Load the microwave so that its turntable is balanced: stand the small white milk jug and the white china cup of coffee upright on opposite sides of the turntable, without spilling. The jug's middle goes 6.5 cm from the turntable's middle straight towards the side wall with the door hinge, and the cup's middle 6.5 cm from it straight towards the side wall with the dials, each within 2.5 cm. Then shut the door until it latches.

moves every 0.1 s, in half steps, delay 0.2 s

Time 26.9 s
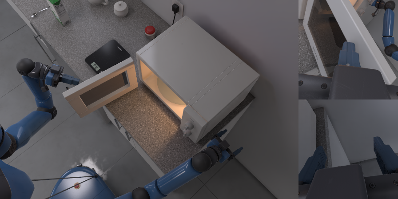C566 R579798328571549552559500419090e475808266 L406764387593531481494463407000e348822375

L528498458502504501500
L530498456502504501500
L540500450502506501500
L550500443502508501500
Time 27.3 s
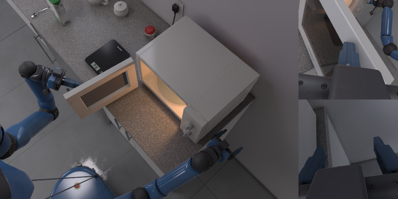C566 R579798328571548552559500419090e475808266 L410764381593532480492464407000e351823374

L562500436502508501500
L573500434500506500500
L582500439
L586498446501500502500
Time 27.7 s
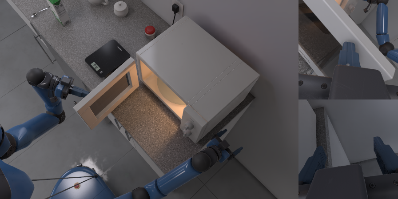C566 R579798328571549551559500419090e475808266 L423764367591532475487465407000e365824368

L591498454501496502500
L595498463501492502500
L598498472503486505500
L600498481505484505500
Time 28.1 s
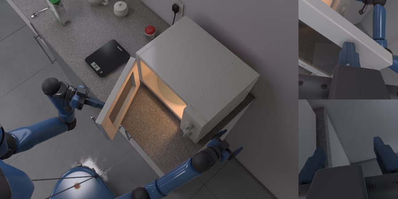C566 R579798328571549551559500419090e475808266 L443764355591534476489465407000e382822357

L601500487505482505500
L600500495505478505500
L602500506507474506500
L601498516509472506500
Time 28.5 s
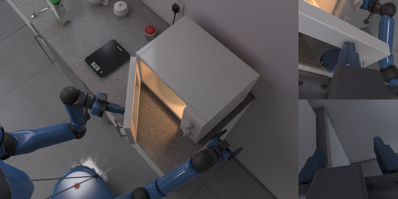C566 R579798328571549551559500419090e475808266 L465764351592538489502468405000e396818346

L596498527509472504500
L592500535509474504500
L579500537509478504500
L563498537509480504500
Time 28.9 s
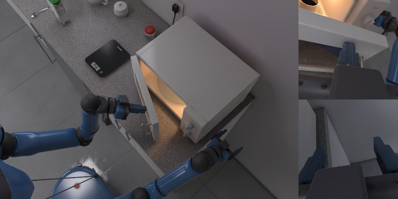C566 R579798328571549551559500419090e475808266 L485764353591542507519473406000e403813339

L549498535510484503500
L539498531508486502500
L530500528506488502500
L525500523504492501500
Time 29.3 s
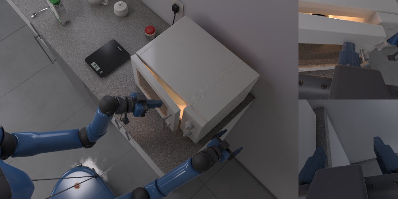C566 R579798328571549552559500419090e475808266 L501764361587544524535481408000e411806335

L522500520504496501500
L523500523
L528500528501498498500
L528500528501498498500
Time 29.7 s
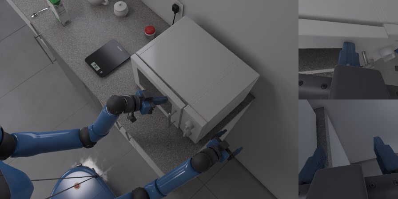C566 R578797328571548552559500419090e475808266 L505764365585545529539484410000e412803335

L528500528
hold
hold
L510494517
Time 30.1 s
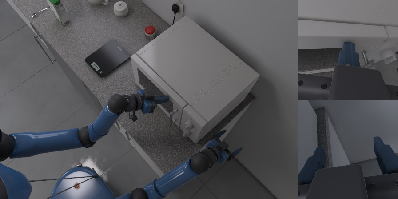C566 R578796327571548552559500419090e475808266 L506764365584545529540484410000e412802335

L488486505
L460476487
R496498499 L432474468502500499540
R491492496 L420472458502500499540
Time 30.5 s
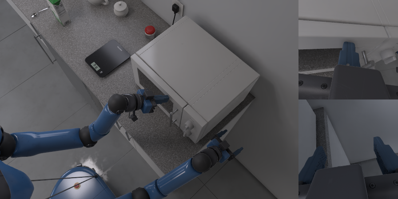C566 R580798328571549551559500419090e476808266 L505762365584545529540484410000e412803335

R493494494 L426474458501500498540
R499498498 L445484467500500500540
L466490481499500502540
L483496493499500502540
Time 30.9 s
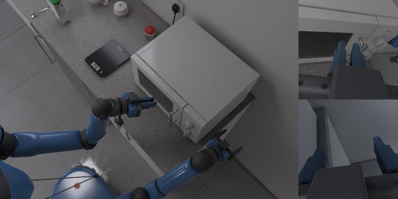C566 R578797328571548552559500419090e475808266 L488757357585543530540484410027e411806332

L494498498500500500540
R498498499 L498498499500500500530
hold
L500500500
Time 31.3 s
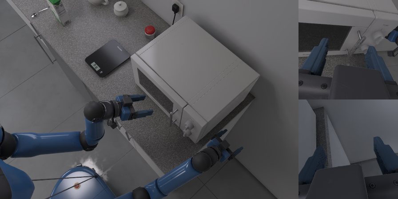C566 R579798328571549552559500419090e475808266 L485756355585544530540484410085e411806331

hold
hold
hold
hold
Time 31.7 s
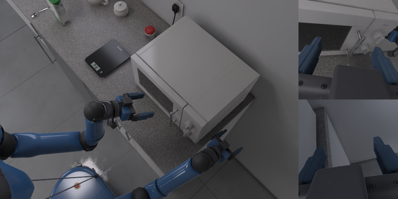C566 R579798328571549552559500419090e475808266 L485756355585544530540484410093e411806332

hold
hold
hold
hold
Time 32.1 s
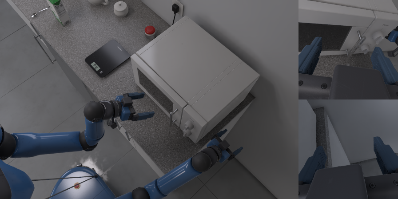C566 R579798328571549552559500419090e475808266 L485756355585544530540484410093e411806332

hold
hold
hold
hold
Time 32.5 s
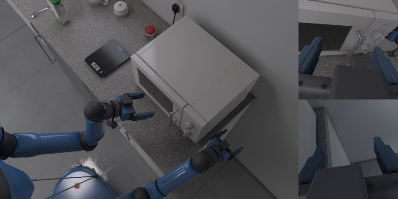C566 R579798328571549552559500419090e475808266 L485756355585544530540484410093e411806332

hold
hold
hold
hold
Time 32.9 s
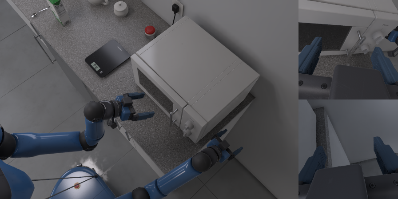C566 R579798328571549552559500419090e475808266 L485756355585544530540484410093e411806332

done
